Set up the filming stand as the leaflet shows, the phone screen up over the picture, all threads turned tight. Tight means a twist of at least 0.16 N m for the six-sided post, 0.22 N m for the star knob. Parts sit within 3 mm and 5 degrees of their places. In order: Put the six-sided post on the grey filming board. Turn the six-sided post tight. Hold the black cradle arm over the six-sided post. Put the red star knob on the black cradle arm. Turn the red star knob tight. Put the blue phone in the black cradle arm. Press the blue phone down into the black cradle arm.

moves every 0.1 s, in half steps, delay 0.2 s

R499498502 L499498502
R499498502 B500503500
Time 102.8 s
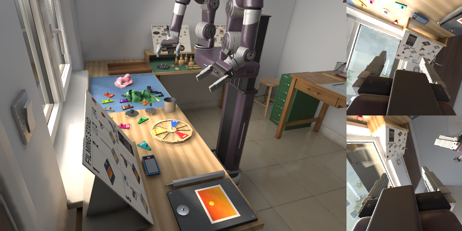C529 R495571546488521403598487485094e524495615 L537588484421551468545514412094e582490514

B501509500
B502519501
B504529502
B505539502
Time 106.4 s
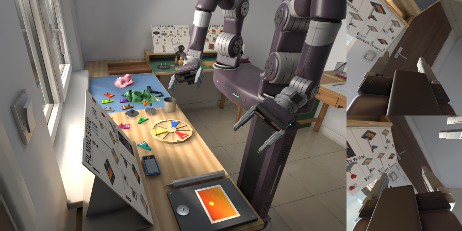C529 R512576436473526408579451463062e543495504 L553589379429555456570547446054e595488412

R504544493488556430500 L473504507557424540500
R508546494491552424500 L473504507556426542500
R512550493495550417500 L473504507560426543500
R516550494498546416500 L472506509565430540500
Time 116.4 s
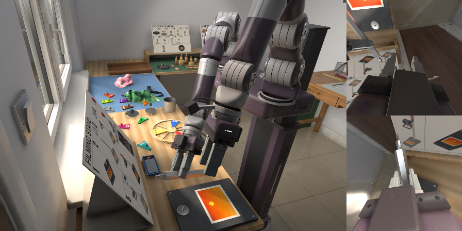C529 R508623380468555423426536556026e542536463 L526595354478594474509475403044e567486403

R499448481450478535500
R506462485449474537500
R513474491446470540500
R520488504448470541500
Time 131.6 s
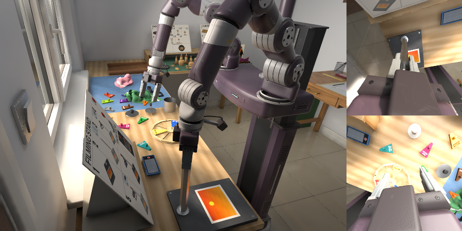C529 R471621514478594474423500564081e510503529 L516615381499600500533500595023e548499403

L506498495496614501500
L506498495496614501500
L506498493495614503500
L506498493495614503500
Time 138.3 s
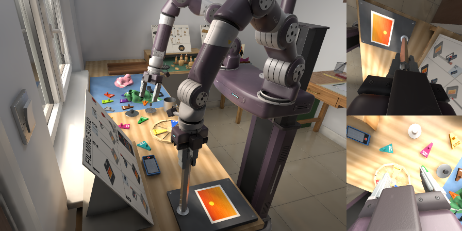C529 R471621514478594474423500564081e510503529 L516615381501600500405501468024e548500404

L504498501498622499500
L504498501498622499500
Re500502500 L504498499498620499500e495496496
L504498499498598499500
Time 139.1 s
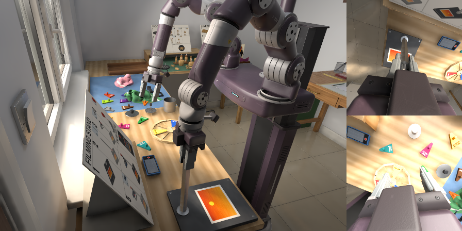C529 R471621514478594474423500564081e510503529 L516615381499600500467500594023e548499403

L504498499498540499500
L504498499496562499500
L504498499496596499500
L504498499496616499500
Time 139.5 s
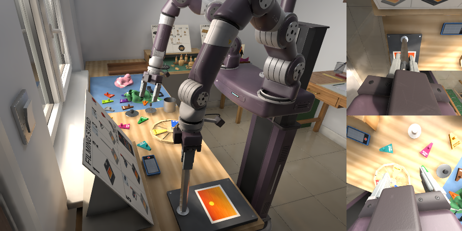C529 R471621514478594474423500564081e510503529 L516615381499600500501500600023e548499403

L505498497496620501500
L505498497496622501500
L505498497496622501500
L505498497496622501500
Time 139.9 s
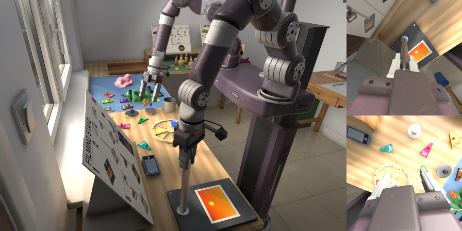C529 R471621514478594474423500564081e510503529 L516615381500600501577500564023e548499403

L503498497495620503500
L503498497495616503500
L502498499497610503500
L502498499497590503500
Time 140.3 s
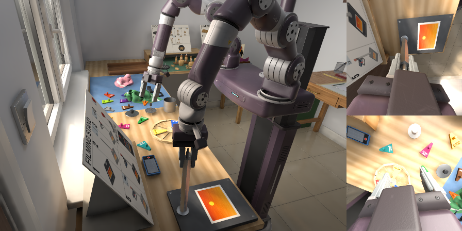C529 R471621514478594474423500564081e510503529 L516615381501600501599500483023e548499403

L502498499497564503500
L502498499499536504500
L502498499499514502500
hold
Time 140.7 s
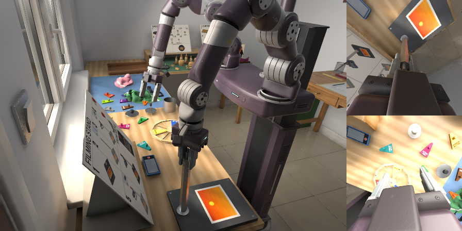C529 R471621514478594474423500564081e510503529 L516615381501600500580500440023e548499404

hold
L502498501500500500500
hold
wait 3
L502498499500500500513
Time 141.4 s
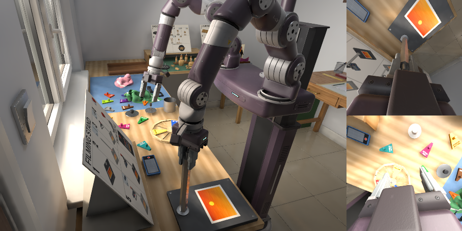C529 R471621514478594474423500564081e510503529 L516615381501600500577500437023e548499404

hold
hold
hold
L501498502501482502500
L502498501501454502500
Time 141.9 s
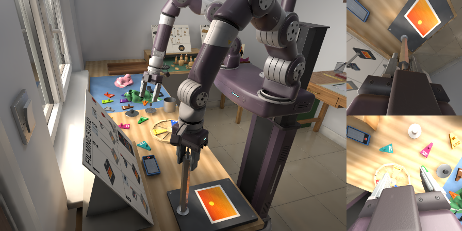C529 R471621514478594474423500564081e510503529 L516615381501600500577499437036e548499403

L502498501501422502500
L502500501500398500500
L502500501500384500500
L502498501502380501500
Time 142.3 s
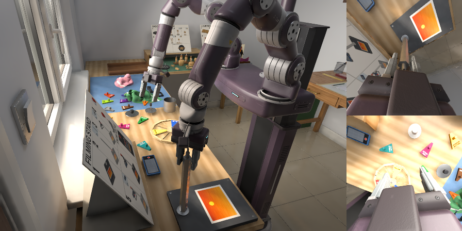C529 R471621514478594474423500564081e510503529 L516615381499600500596501473036e549499403

L502498501501378502500
L502498501502376501500
L502498501502376501500
L502498501502378501500
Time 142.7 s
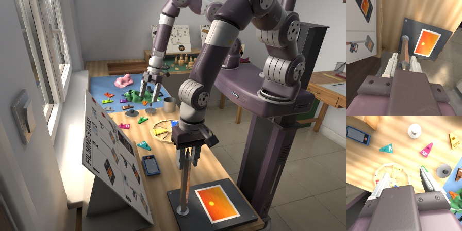C529 R471621514478594474423500564081e510503529 L516615381499600499583501556036e549499404

L502498501502378501500
L502498501502378501500
L502498501502378501500
L502498501502378501500
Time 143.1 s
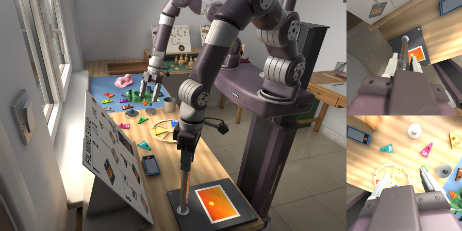C529 R471621514478594474423500564081e510503529 L516615381500600499509501600036e549499404

L502498501502376501500
L502500501502376501500
L502500501500378500500
L502498501500378500500
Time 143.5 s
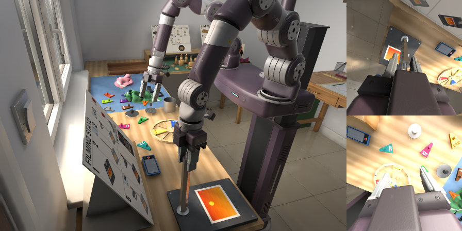C529 R471621514478594474423500564081e510503529 L516615381500600499437501577036e548499404

L502498501501378502500
L502498501501378502500
L502498501501378502500
L502498501502378501500
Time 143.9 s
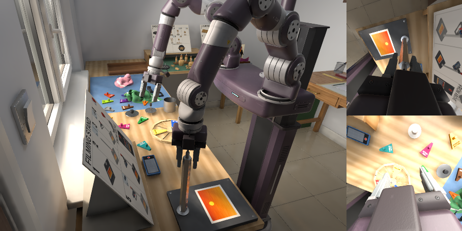C529 R471621514478594474423500564081e510503529 L516615381501600499401501489036e548500404

L502498501502382501500
L502498501500388500500
L502498501499406502500
L501498502499432502500
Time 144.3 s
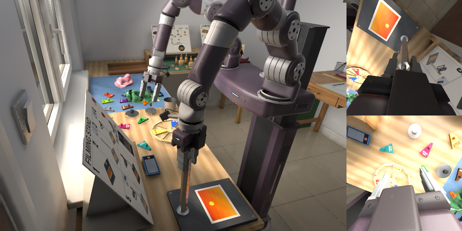C529 R471621514478594474423500564081e510503529 L516615381501600500444501417036e548500404

L501498502500460500480
L502498501500482500500
hold
hold
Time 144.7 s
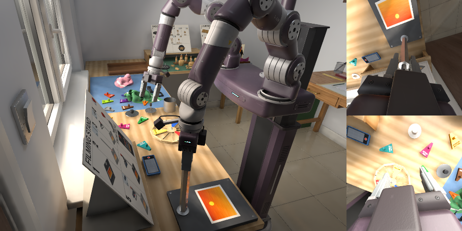C529 R471621514478594474423500564081e510503529 L516615381501600500484500401023e549500404

L502498501500518500500
L502498501500546500490
L502498501500578500500
L502498501498602499500
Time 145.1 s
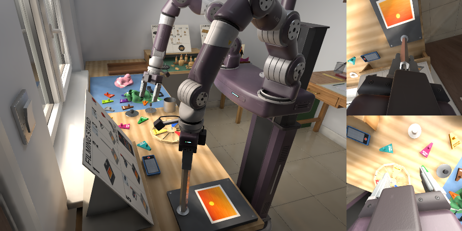C529 R471621514478594474423500564081e510503529 L516615381501600500476500403023e549500404

L502498501498616499500
L502498501498622499500
L502498501498622499500
L502498501496622499500
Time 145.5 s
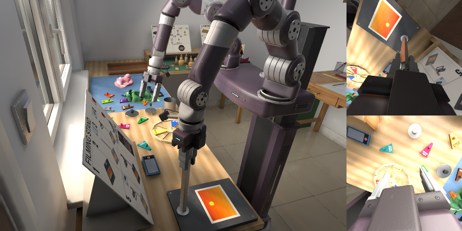C529 R471621514478594474423500564081e510503529 L516615381501600500417501445023e549500404

L504498501496622501500
L504498501498622501500
L504498501498622499500
L504498501498622499500
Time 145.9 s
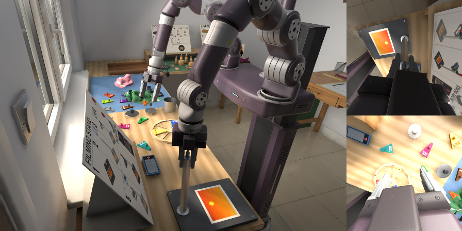C529 R471621514478594474423500564081e510503529 L516615381501600499404501530023e549500404

Re500502500 L504498501496624499500e495496496
L504498501496624499500
L504498499496604499500
L504498499496572499500
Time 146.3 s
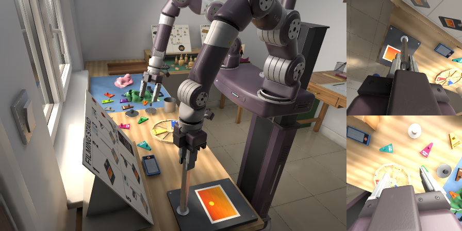C529 R471621514478594474423500564081e511503529 L516615381500600500463500593023e548499404

L504498499496550499500
L504498499498542501500
L504498499498540501500
L504498499496540501500
